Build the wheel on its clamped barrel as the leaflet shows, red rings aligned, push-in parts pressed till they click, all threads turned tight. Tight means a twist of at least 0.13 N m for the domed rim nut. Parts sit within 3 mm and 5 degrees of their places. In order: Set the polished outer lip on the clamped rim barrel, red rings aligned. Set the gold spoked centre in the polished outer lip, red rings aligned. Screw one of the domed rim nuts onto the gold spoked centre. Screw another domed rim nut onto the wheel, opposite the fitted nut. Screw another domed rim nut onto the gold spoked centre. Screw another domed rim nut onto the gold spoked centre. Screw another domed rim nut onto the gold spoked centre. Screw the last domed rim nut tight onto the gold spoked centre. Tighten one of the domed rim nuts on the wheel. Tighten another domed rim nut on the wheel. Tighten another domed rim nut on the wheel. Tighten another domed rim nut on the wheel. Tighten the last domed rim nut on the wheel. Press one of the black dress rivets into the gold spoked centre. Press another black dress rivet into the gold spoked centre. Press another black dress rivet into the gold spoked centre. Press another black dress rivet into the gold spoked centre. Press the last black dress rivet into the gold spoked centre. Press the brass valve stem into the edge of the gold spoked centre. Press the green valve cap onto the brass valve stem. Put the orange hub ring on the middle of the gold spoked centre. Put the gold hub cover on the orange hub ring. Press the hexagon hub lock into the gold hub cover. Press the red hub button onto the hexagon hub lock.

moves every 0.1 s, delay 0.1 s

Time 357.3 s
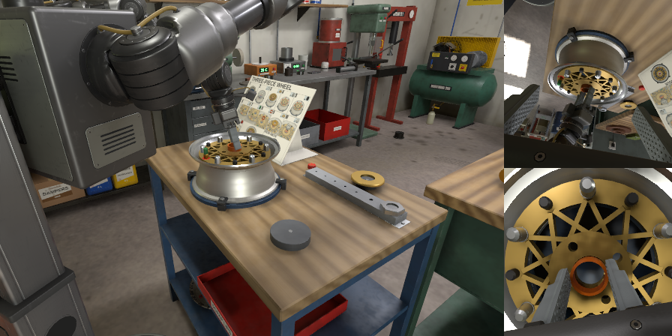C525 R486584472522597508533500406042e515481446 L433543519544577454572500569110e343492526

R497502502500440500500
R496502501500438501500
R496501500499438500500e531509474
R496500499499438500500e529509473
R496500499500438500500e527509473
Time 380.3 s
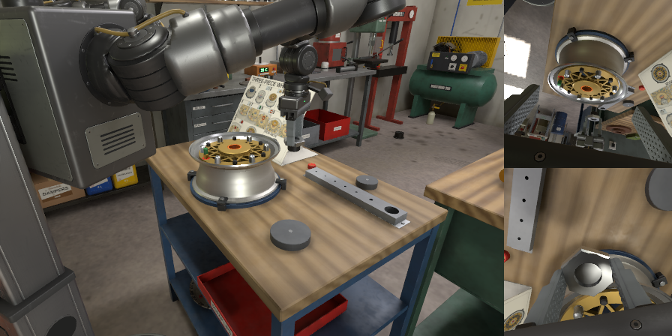C525 R526573453501600500455500411053e548485400 L433543518544577454572500569110e343492526

R445498525e478492544
R446499525e475495545
R447501524e473497544
R449504522e472499542
R458508518e475503536
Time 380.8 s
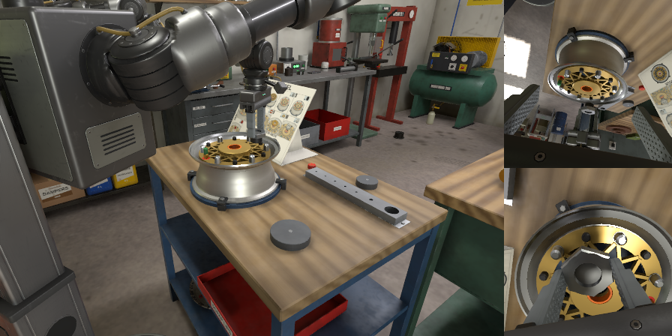C525 R499571465500600500455500410053e536481422 L433543519544577454572500569110e343492526

R468510514e481506528
R481510509e488507518
R491509504e495506509
hold
hold
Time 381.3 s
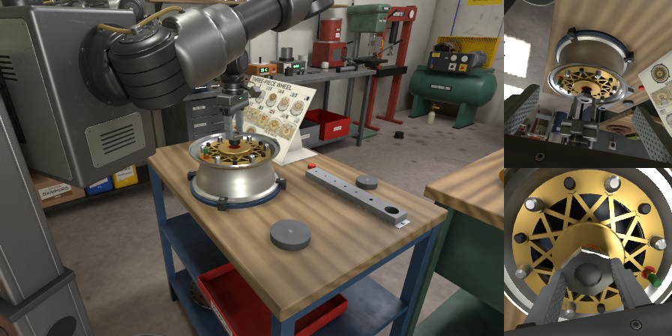C525 R485576472500600499455500410053e528483435 L433543519544577454572500569110e343492526

R500499500
hold
hold
R500502500
R500504500
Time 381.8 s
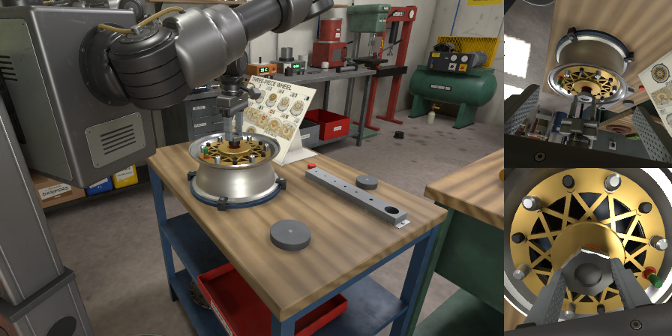C525 R485576472500600500455500410053e528484435 L433543519544577454572500569110e343492526

R500507499
R500510499
R500512499
R500513500
R500513500
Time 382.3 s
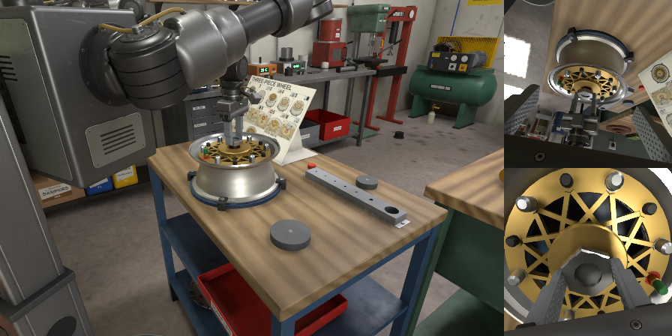C525 R485580472500600500455500410053e528487436 L433543518544577454572500569110e343492526

R500513500
R500511500
R500513500
R500512500
hold
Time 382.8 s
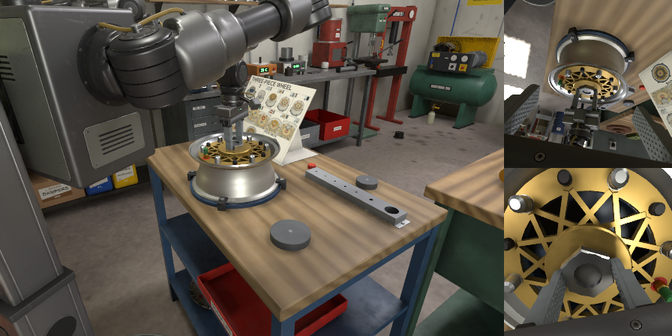C525 R485584472501600501455501411053e528489437 L433543518544577454572500569110e343492526

hold
R500505500
R500500500
R500499500
R500498500
R500497500
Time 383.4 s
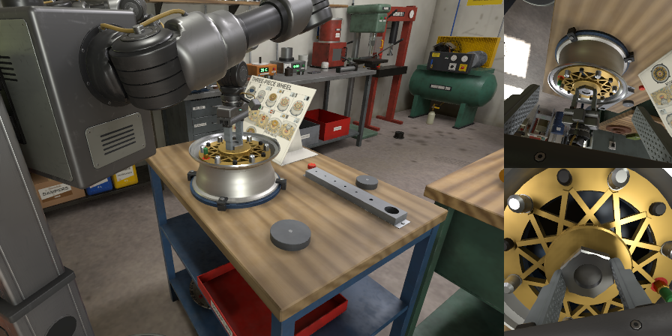C525 R485584472500600500455500410053e528489437 L433543519544577454572500569110e343492526

hold
hold
R500499500500500500511
R500500500
hold
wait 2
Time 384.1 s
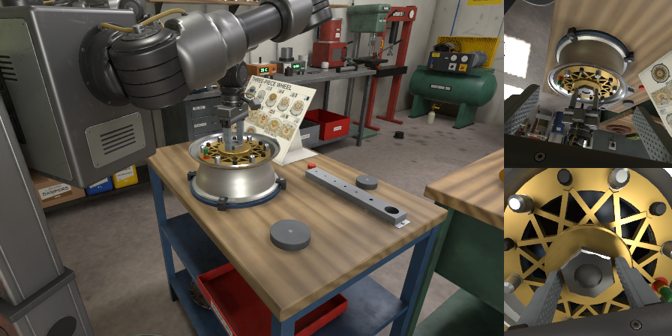C525 R485584472500600500455500411063e528489437 L433543518544577454572500569110e343492526

hold
R500499499
R500497499
R500492500
R501488501
R507483503e501486493
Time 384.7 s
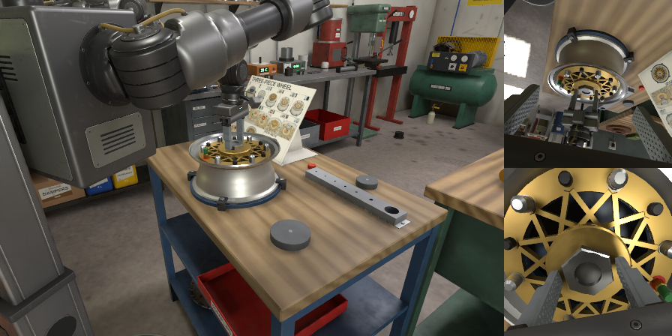C525 R485583472500600500455500410064e528489437 L433543518544577454572500569110e343492526

R515482506500502500481e504485489
R527484511500504500500
R537490516500505500500
R545497520500505500500
R550503522500506500500
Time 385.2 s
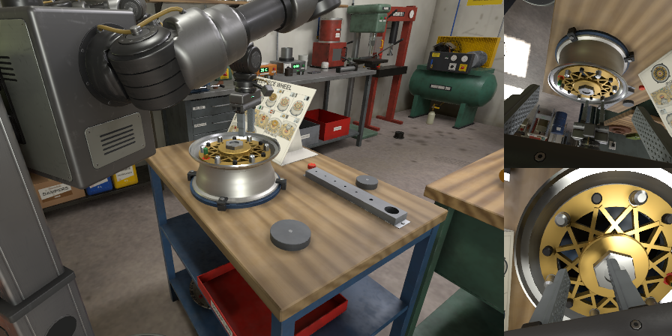C525 R497575477500600500451500413045e530484432 L433543518544577454572500569110e343492526

R552506523500507500500
R553506523500507500500
R552507523500507500500e499507504
R550510522500507499500
R548516521501507499500
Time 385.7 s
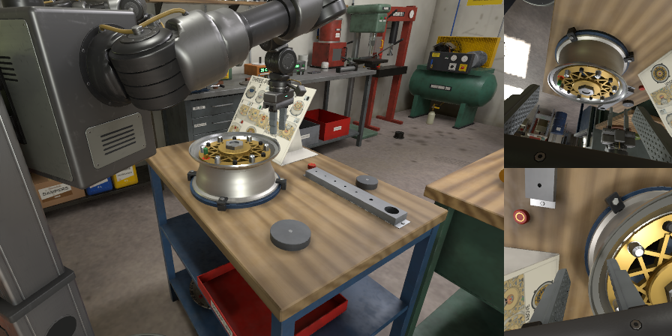C525 R522578488499600499441499419045e533488431 L433543518544577454572500569110e343492526

R544524520501506499500
R539533518500506499500
R536540517500507499500
R533543515501507499500
R531544514501506499500
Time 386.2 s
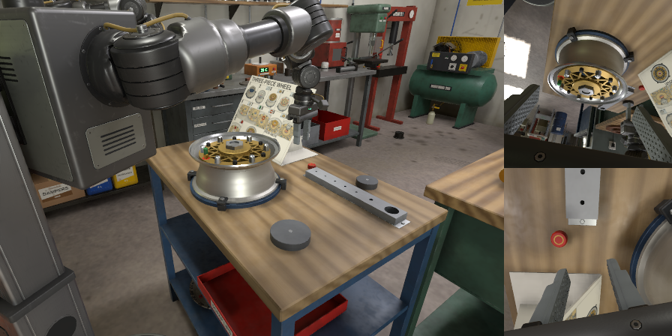C525 R542592497499600499432499426045e529499439 L433543518544577454572500569110e343492526

R525541511500505499500
R519536509500504500500
R511526507
R505516504501501499500
R502507502
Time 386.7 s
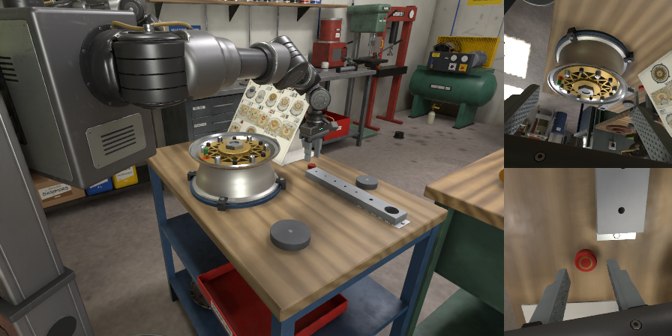C525 R552608501499600499428499431045e518520450 L433543519544577454572500569110e343492526

hold
hold
hold
hold
hold
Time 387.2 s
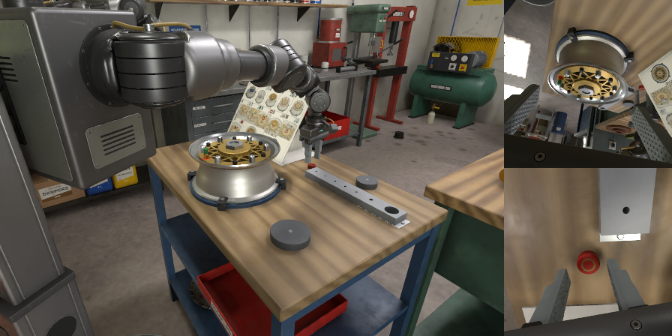C525 R553610502500600500427500431045e517522450 L433543518544577454572500569110e343492526

R499505499
R499510499
R500515500
R500513501
R500509500
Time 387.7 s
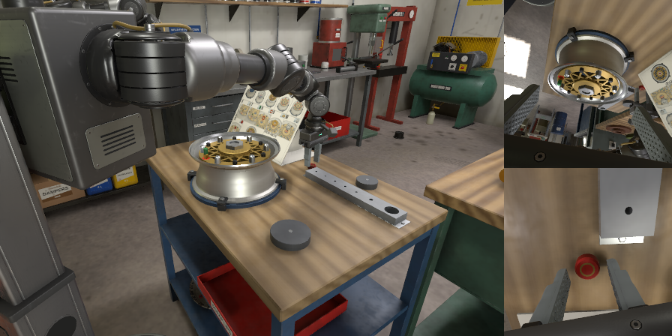C525 R553614502500600500427500431045e516525450 L433543518544577454572500569110e343492526

hold
hold
R500499500500500500460
R500500500500500500460
R500500500500500500460
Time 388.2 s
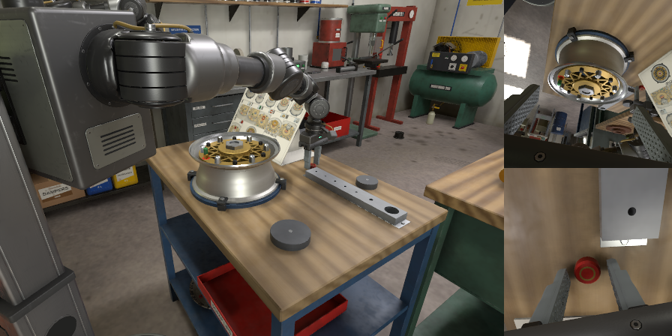C525 R553615501500600500428500431045e516527451 L433543518544577454572500569110e343492526

hold
R500499500500500500471
hold
hold
R500500500
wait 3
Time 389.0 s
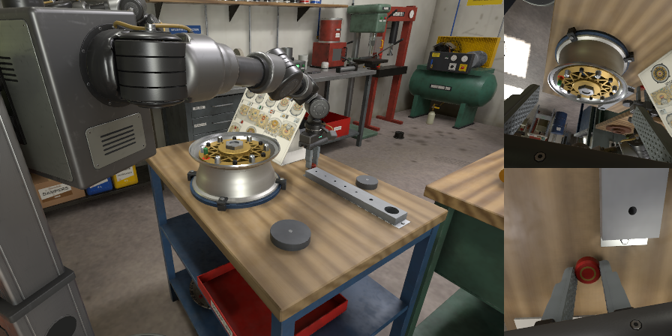C525 R553615502500600500428500431028e515527451 L433543519544577454572500569110e343492526

hold
R500494500
R499487499
R496476498
R492468495
R483460492
R476456488
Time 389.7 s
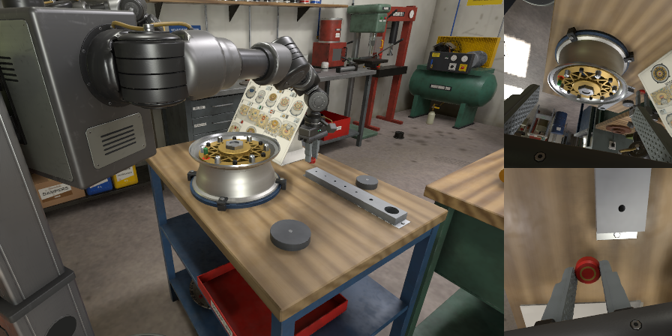C525 R551607501500600500427501431028e520518448 L433543519544577454572500569110e343492526

R468456486
R464458484
R462461483e513463479
R461463482e509465481
R458469481e503466486
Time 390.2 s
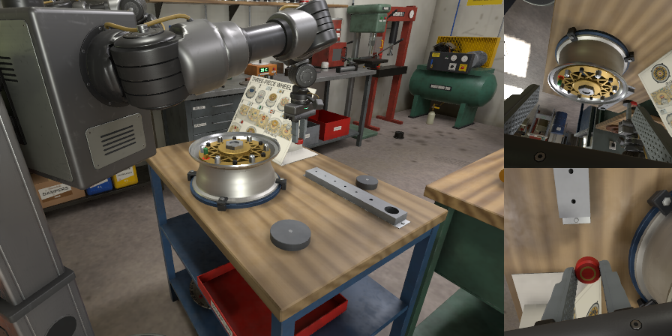C525 R537587495501600501428501431028e532499435 L433543518544577454572500569110e343492526

R455476480e502474488
R452484478e501481491
R449489477e498484495
R448494477e494483499
R447496477e492487503
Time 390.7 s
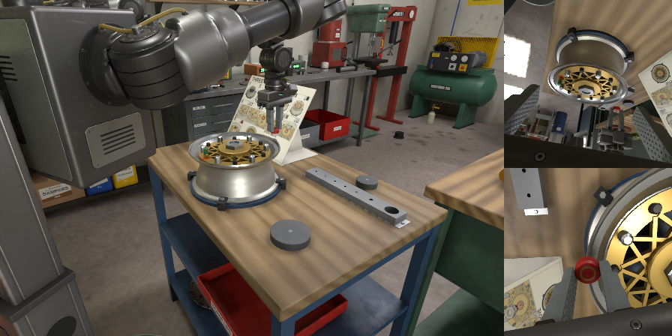C525 R514575485501600501428501431028e533486429 L433543518544577454572500569110e343492526

R447499476e492492506
R450501477
R458504481
R468507485
R480509491
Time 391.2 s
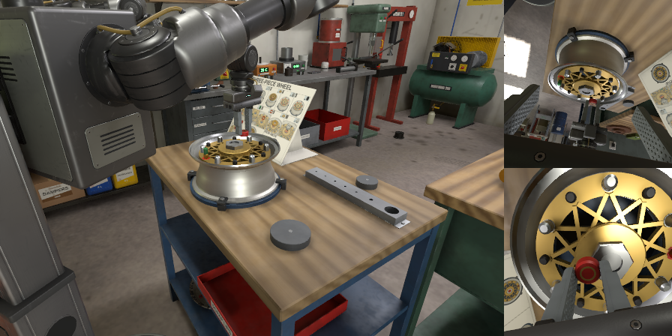C525 R490574474501600501428501431028e529482433 L433543518544577454572500569110e343492526

R490508495
R496505498
hold
hold
hold
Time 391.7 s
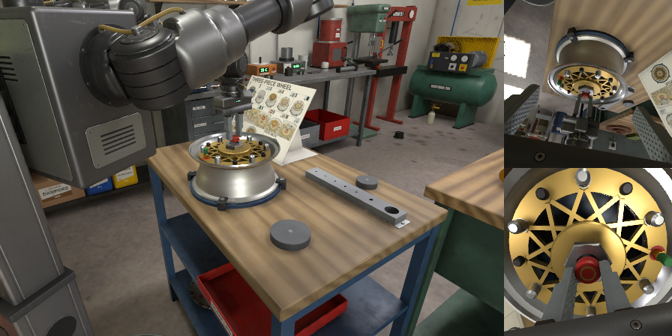C525 R485577472500600500427500431028e528484435 L433543519544577454572500569110e343492526

R500501500
R500504500
R500508500
R500511500
R500511500
R500509500
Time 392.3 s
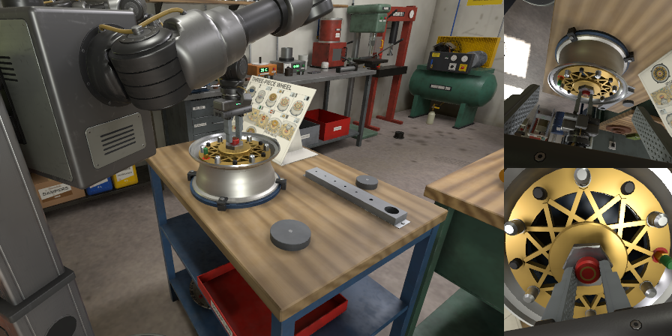C525 R485580472500600500428500431028e528486436 L433543518544577454572500569110e343492526

hold
hold
hold
R500503499
R500500499
R500499499
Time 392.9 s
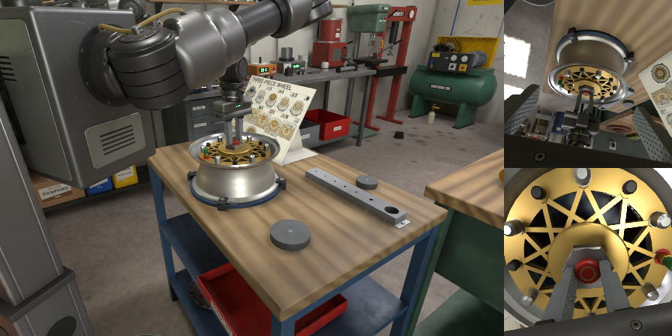C525 R485581472500600500428500431028e528487436 L433543518544577454572500569110e343492526

R500498499
hold
hold
R500499500500500500510
R500500500
hold
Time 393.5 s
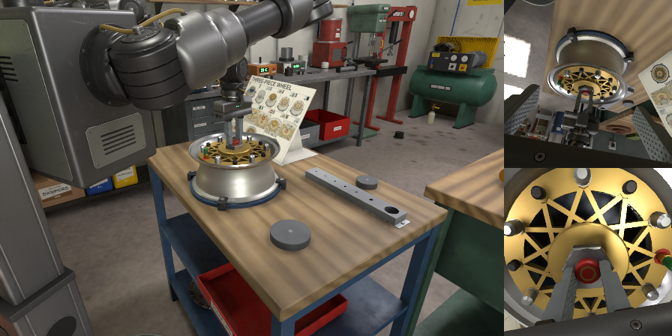C525 R485581472500600500428500431034e528487436 L433543519544577454572500569110e343492526

hold
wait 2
R500499499
R500497499
R500492499
R501487500
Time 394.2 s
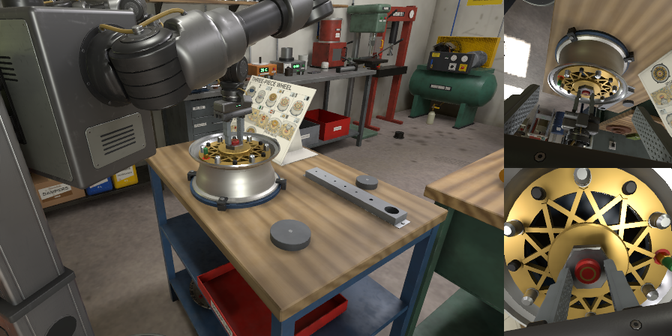C525 R485580472500600500428500431038e528487436 L433543518544577454572500569110e343492526

R506480499
R514474497500500500522e506480483
R526470494
R536471492e513475468
R545474491e513476464
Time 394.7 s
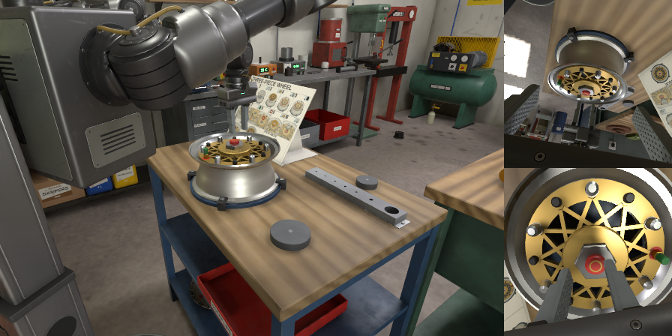C525 R490570471500600500428500431042e530479429 L433543519544577454572500569110e343492526

R549476490e514481463
R551477490e515489464
R551478490e514492467
R546481491
R539483492
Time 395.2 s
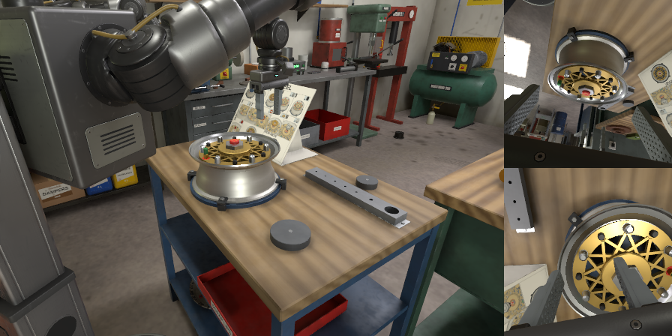C525 R514558466499600500428500431060e538471411 L433543518544577454572500569110e343492526

R528487494
R518492496
R509496498
hold
hold
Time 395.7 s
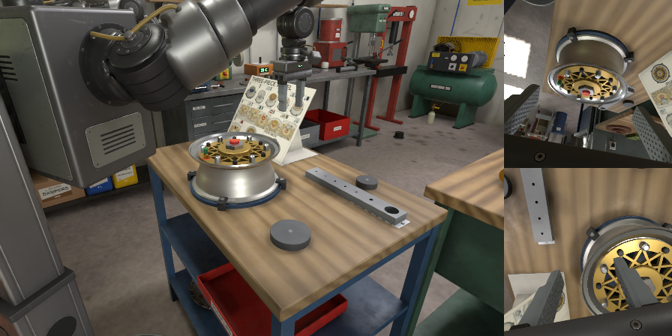C525 R527552463500600500428500431060e540470404 L433543518544577454572500569110e343492526

hold
hold
hold
hold
hold
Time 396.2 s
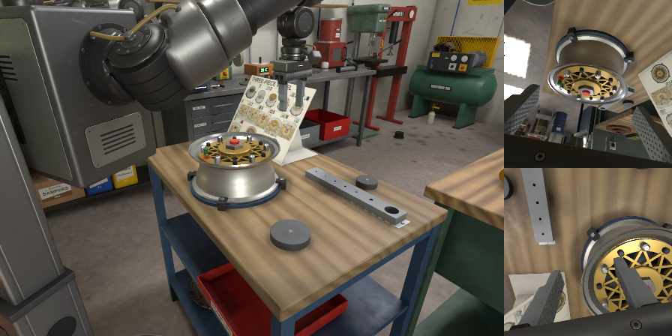C525 R527552463500600500428500431060e540470404 L433543518544577454572500569110e343492526

hold
hold
hold
hold
hold
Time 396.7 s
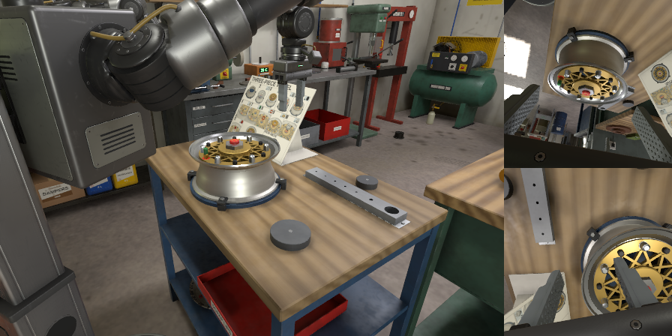C525 R527552463500600500428500431060e540470404 L433543518544577454572500569110e343492526

done
